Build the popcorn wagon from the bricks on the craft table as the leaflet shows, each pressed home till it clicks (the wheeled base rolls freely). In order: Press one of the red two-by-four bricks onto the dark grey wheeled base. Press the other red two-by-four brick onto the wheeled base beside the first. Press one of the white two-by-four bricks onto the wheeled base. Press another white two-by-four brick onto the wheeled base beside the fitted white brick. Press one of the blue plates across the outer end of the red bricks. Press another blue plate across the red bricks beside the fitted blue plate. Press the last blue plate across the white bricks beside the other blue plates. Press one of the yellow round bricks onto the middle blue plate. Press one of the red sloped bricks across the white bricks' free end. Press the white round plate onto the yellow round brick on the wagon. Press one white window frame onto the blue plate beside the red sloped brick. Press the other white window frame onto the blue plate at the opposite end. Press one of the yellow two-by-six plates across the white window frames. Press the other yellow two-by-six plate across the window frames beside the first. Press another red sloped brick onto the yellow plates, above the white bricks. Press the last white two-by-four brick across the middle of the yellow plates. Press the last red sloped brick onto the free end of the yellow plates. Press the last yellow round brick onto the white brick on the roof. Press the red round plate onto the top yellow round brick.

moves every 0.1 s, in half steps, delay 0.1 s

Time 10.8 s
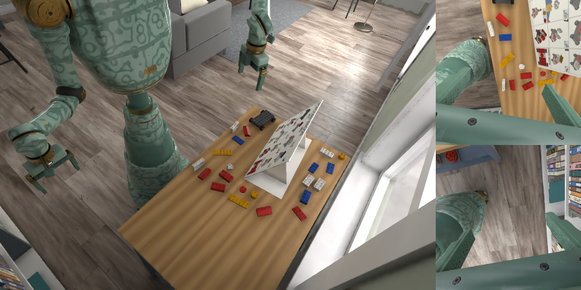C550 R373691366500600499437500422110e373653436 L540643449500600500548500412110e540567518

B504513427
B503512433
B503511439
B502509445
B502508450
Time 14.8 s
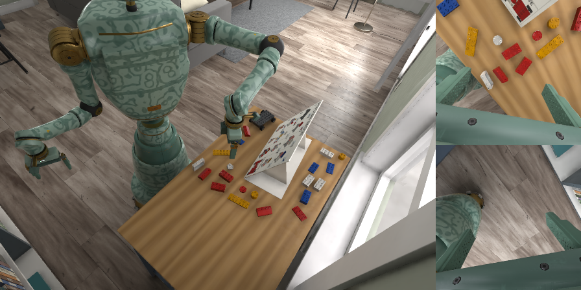C550 R338735399500600500411500455110e370697462 L524687406500600501508501400110e559619468

R500542500e504542499 L500542500e509548498
R500542500e504542499 L500542500e509550498
R500542502e504542499 L500540500e509550498
R500540502e502542499 L500540502e509548496
R500542500e504542499 L498542501e509550496
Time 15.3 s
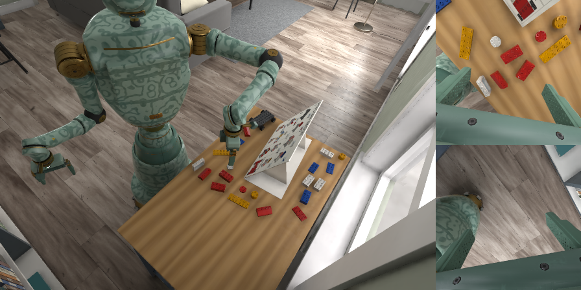C550 R338747399500600500411500455110e371708461 L524700406500600501508501400110e561631467

R500542500e504542499 L498542500e509550496
R500540500e504542499 L500540500e509552496
R500542500e504542499 L502540500e511552499
R500540500e504540499 L500538502e511552499
R500534500498500500500e500538500 L498534501e511548497
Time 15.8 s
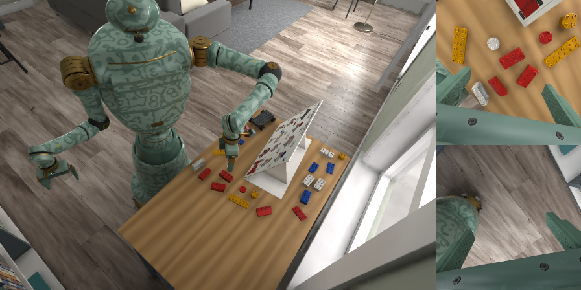C550 R338758399500600500411500455110e372719461 L524711406500600501508501400110e563645466

R498524500e493536502 L498524500e509542498
R498516501e496524501 L500514500498500500500e506532500
R500506500 Le503518503
hold
hold
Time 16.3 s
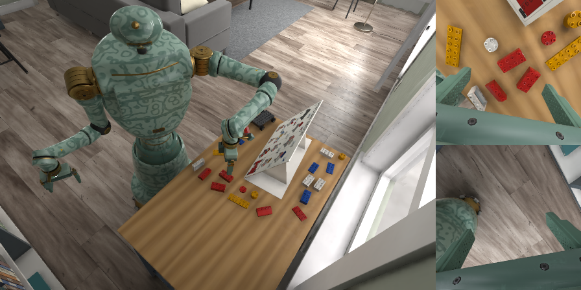C550 R338764399500600499411499455110e372726461 L524716406500600500508500400110e565654466

hold
hold
hold
E512499
E537496
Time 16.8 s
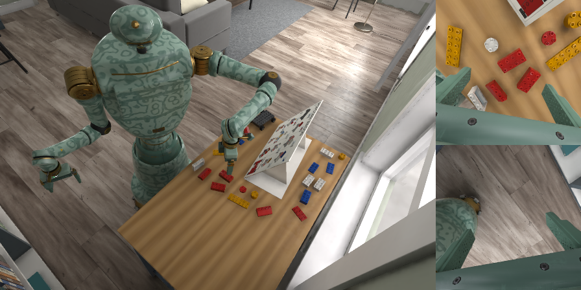C550 R338764399500600499411500455110e372726461 L524716406500600500508500400110e565654466

E571493
E604489
L499500502 E629487
E643485
E644485
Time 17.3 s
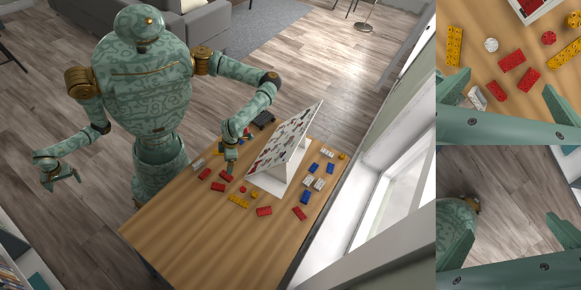C550 R338764399500600499411500455110e372726461 L524716406500600500508500400110e565654466

E631486
E607489
E572493
hold
hold
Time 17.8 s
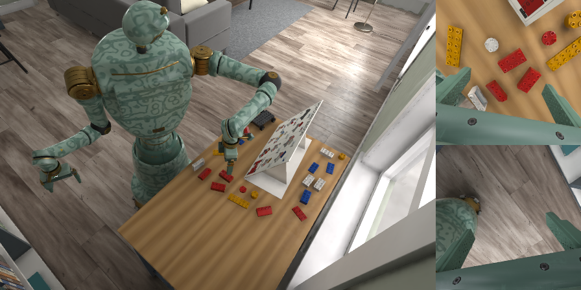C550 R338764399500600499411500455110e372726461 L524716406500600500508500400110e565654466

hold
hold
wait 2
L500500500500498500468
L500508500500488500500
L500516500500476500500
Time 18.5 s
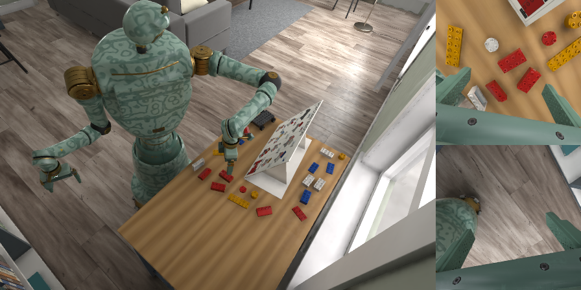C550 R338764399500600499411500455110e372726461 L524716406500600500509500400110e565654466

L501526502500462500500
L501534502500450500500
L502538501499444498500
L502540501499440498500
L501538502499442498500
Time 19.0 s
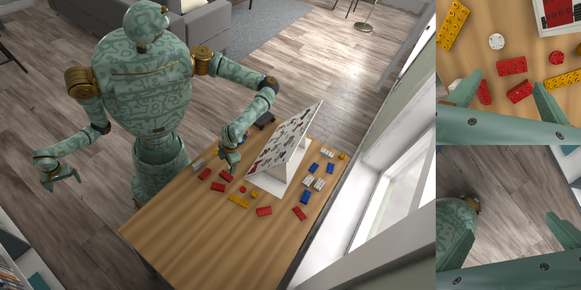C550 R338764399500600499411500455110e372726461 L524723406500600500543500410078e565660466

L501538502499446498500
L500534500500462500500
L501532502500476500500
L501520502498488501500
hold
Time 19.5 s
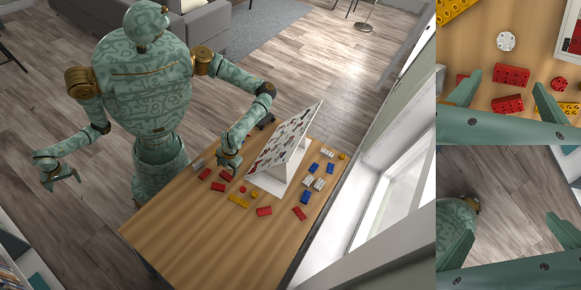C550 R338764399500600499411500455110e372726461 L525734406500600501576501435078e563667467

L500498500500500500500
hold
hold
L500514494498500501500
L501530487496500499500
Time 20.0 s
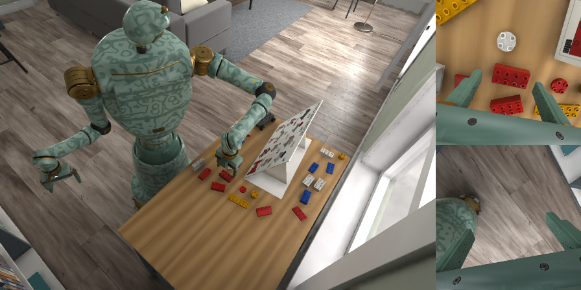C550 R338764399500600499411500455110e372726461 L525734406500600500577501436078e563668467

L499538490
L499536496
L500526500
L501514502500500500460
L500504500500500500460
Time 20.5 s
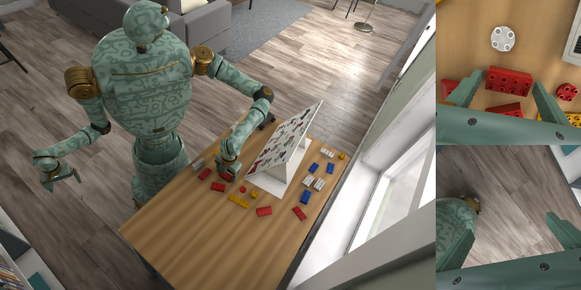C550 R338764399500600499411500455110e372726461 L525742404500600499577499436078e562673466

L500502500498500501460
L500500500498500501490
L501496502500500500490
L504478507500502500490
L511458518500508500500
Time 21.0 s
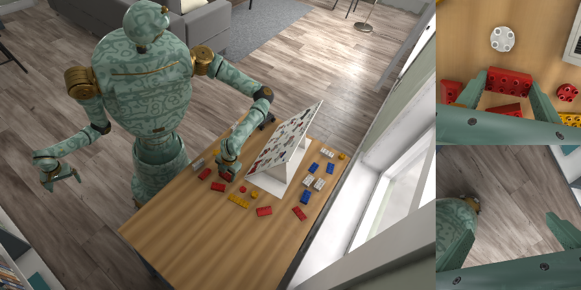C550 R338764399500600499411500455110e372726461 L525743404500600499577499436062e562673466

L532458550500526500500
L555474585501544502500e533458588
L568484604501554502500e532454614
L570488610502556501500
L570488610502556499500
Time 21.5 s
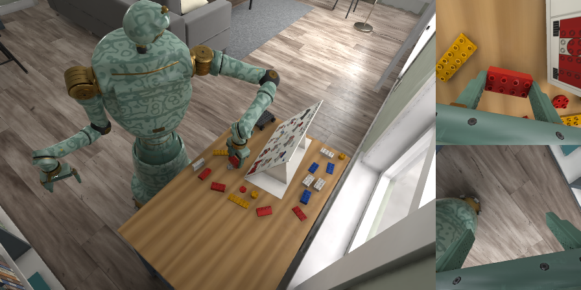C550 R338764399500600499411500455110e372726461 L535735419499600498556498417062e568664484

L570488612500556500500
L570488612501556502500
L570488610502556501500
L569488608502556499500
L571486607500556500500
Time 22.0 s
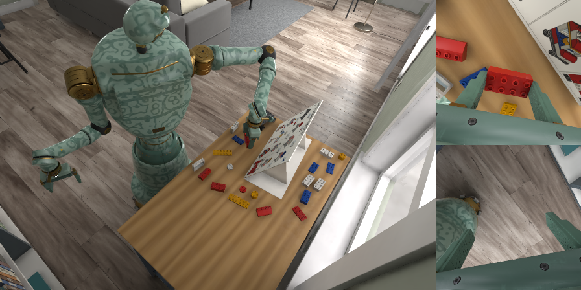C550 R338764399500600499411500455110e372726461 L556732451499600499503499400062e567653516

L572486609498558501500e450464600
L572488609500558500500e448468586
L572488609500558500500e448470571
L571488607500556500500e452468560
L569488606500554500500e458472546
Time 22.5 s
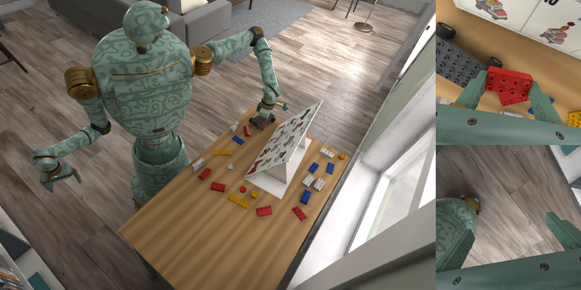C550 R338764399500600499411500455110e372726461 L575729479499600498454498411062e554644541

L563490599500552500500e465476534
L549500576500540500500
L533508549499528498500
L517508525
hold
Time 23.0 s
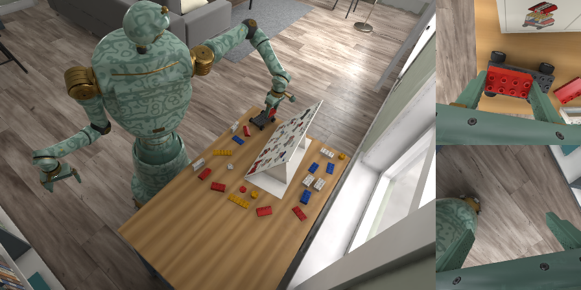C550 R338764399500600499411500455110e372726461 L588729499500600498426499433062e547639548

L500500500500502500500
hold
L500500500
L500504500
L497524505502498499500
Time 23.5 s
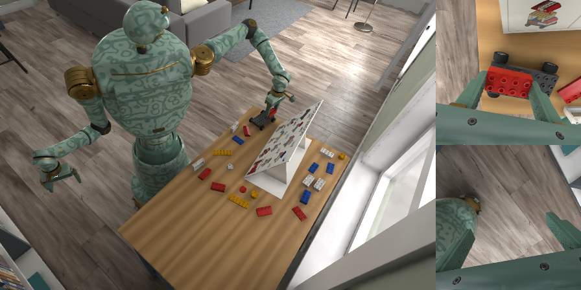C550 R338764399500600499411500455110e372726461 L588729499500600498425499434062e546639549

L496540507501498498500
hold
L498502501
hold
L500500500
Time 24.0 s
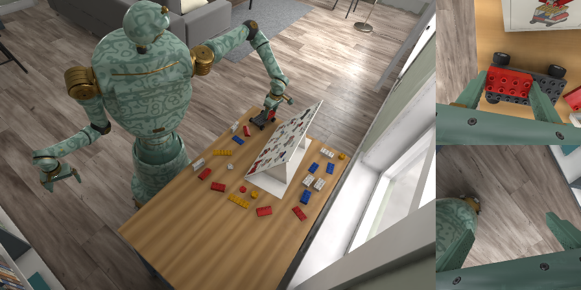C550 R338764399500600499411500455110e372726461 L588734500501600499425500433062e548640548

hold
L500504500
L498502501
hold
hold
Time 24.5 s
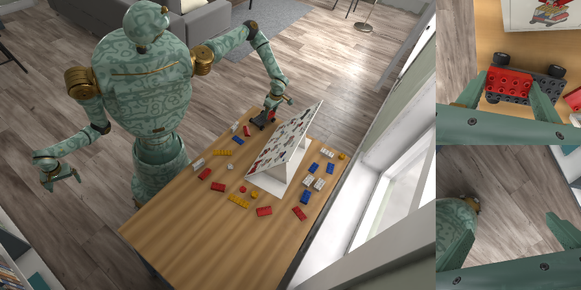C550 R338764399500600499411500455110e372726461 L588734500501600499425500433062e548640547

L502502499
L500504500
L500506500
L501512502
L501520502
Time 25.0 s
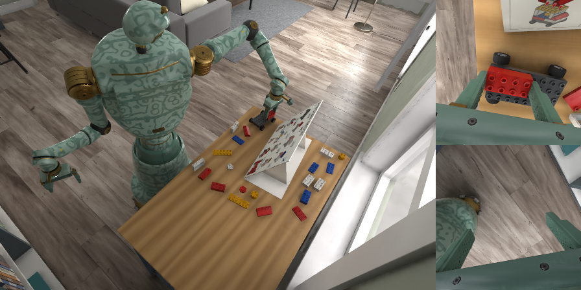C550 R338764399500600499411500455110e372726461 L588735500501600499425500433062e548640547

L501524502
L501524502
hold
hold
hold
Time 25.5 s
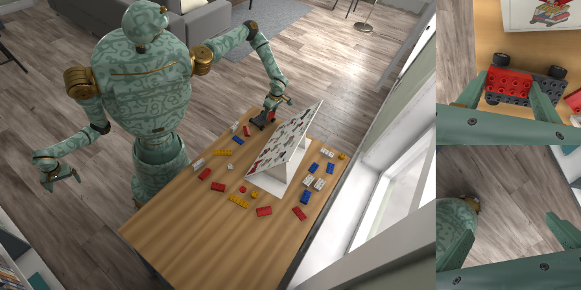C550 R338764399500600499411500455110e372726461 L588735500501600498425500433062e548641547

L501514502
L501508502
L501502502
L500500500501500502510
hold
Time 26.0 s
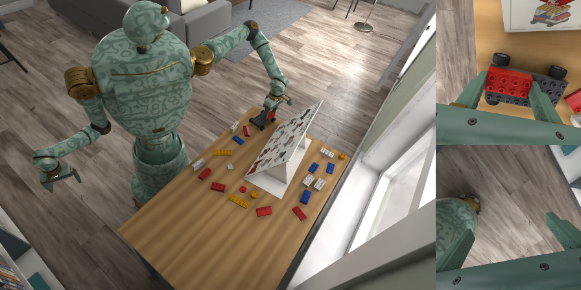C550 R338764399500600499411500455110e372726461 L588735500501600499425500433062e548640547

hold
L501498502
L501494502
L500474500e492498508
L496454493500502500500e485492514
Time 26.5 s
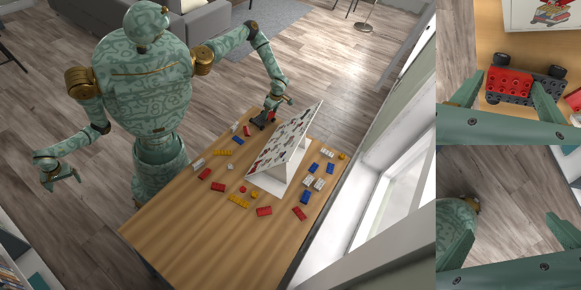C550 R338764399500600499411500455110e372726461 L588735500500600499425499433072e548640547

L479448466500508500500
L459456436502516499506
L444478411502522499500
L435498399500526500500
L431506394500526500500e546528453
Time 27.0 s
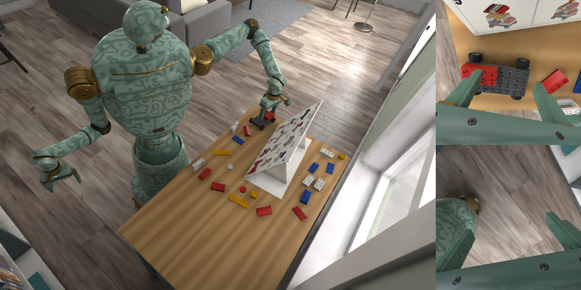C550 R338764399500600499411500455110e372726461 L579725486501600499418501443078e548638546

L431506394501526502500e549536444
L434506395501526502500
L433508393498526501500
L433506393498526501500
L431506394500526500500
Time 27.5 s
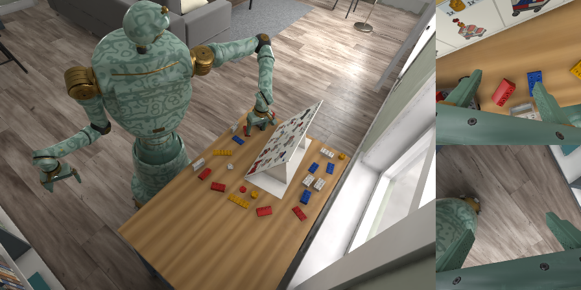C550 R338764399500600499411500455110e372726461 L561727458501600499407500464078e561647530

L434506395500526500500
L433506393500526500500
L433506393500526500500e516544378
L431506394498528501500e504534373
L434506395498528501500
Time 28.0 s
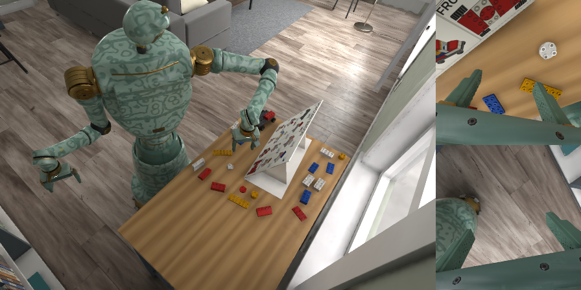C550 R338764399500600499411499455110e372726461 L543728430501600500401501487078e569660500

L434506395500526500500
L434506395499526498500
L434506395498526499500
L435506399498524501500
L438506405498522501500
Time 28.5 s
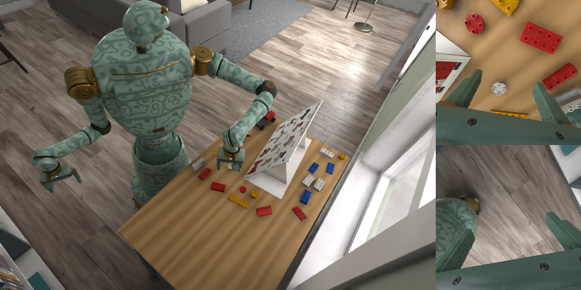C550 R338764399500600499411499455110e372726461 L525730403501600500401501511078e564666467

L454512427498518501500
L471518454498512501500
L489514480
hold
L500500500
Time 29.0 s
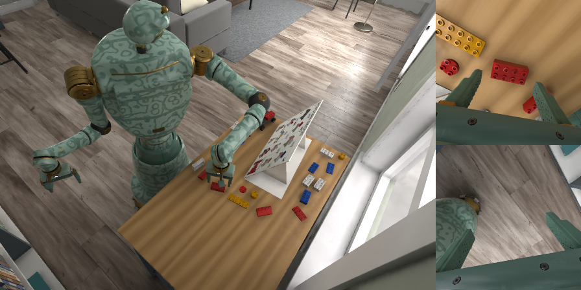C550 R338764399500600499411500455110e372726461 L516733389501600500402501522078e555669450

hold
L501502502
L499518502500502500500
L497532505499502502500
L497540505
L501538502
